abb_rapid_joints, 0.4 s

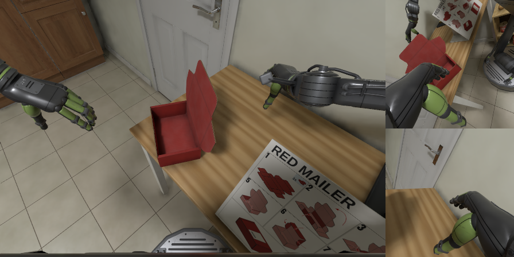R joints 103 58 -119 116 28 -52 99, 553 -240 998, 32 12 -94, 94 -15 30, 96, tips 15 -11 123, 21 104 125, 4 105 125, -12 105 122, -28 103 103. L joints 55 76 -46 102 119 -86 -65, 380 322 1034, -1 -2 -100, 1 100 -2, 96, tips 16 13 123, 21 -106 124, 4 -106 126, -13 -107 122, -27 -101 104. Torso joints 457. Base. Head 0 54. Camera 96 0 1416, 58 0 -81, 0 -100 0
T_ROB_R: MoveAbsJ [103.0,58.5,-119.2,116.1,27.9,-51.8,98.9], vmax, fine, tool0;
T_ROB_R: g_MoveTo 96.0;
T_ROB_R: Set_thumb [15.1,-11.3,123.0];
T_ROB_R: Set_index [20.9,103.8,124.9];
T_ROB_R: Set_middle [3.9,104.9,125.3];
T_ROB_R: Set_ring [-12.3,105.5,121.7];
T_ROB_R: Set_little [-27.8,103.4,102.7];
T_ROB_L: MoveAbsJ [55.0,75.7,-46.0,102.5,118.9,-86.0,-65.0], vmax, fine, tool0;
T_ROB_L: g_MoveTo 96.0;
T_ROB_L: Set_thumb [15.6,12.5,122.9];
T_ROB_L: Set_index [20.8,-105.7,124.2];
T_ROB_L: Set_middle [3.9,-106.4,125.8];
T_ROB_L: Set_ring [-12.6,-106.9,121.8];
T_ROB_L: Set_little [-27.3,-101.2,103.9];
Set_torso [456.8];
Set_base [0.0,0.0,0.0];
Set_head [0.0,54.1];

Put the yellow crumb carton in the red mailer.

T_ROB_R: MoveAbsJ [98.9,56.5,-119.8,113.3,23.3,-59.9,108.7], vmax, fine, tool0;
T_ROB_R: Set_thumb [15.2,-10.9,123.4];
T_ROB_R: Set_index [21.0,104.6,125.0];
T_ROB_R: Set_middle [3.9,103.7,125.3];
T_ROB_R: Set_ring [-12.3,104.6,121.7];
T_ROB_R: Set_little [-27.7,101.3,103.9];
T_ROB_L: Set_thumb [15.1,11.9,123.6];
T_ROB_L: Set_index [21.1,-105.2,124.3];
T_ROB_L: Set_middle [3.8,-106.6,125.8];
T_ROB_L: Set_ring [-12.6,-106.7,121.5];
T_ROB_L: Set_little [-28.0,-104.5,101.8];
Set_base [0.0,0.3,0.0];
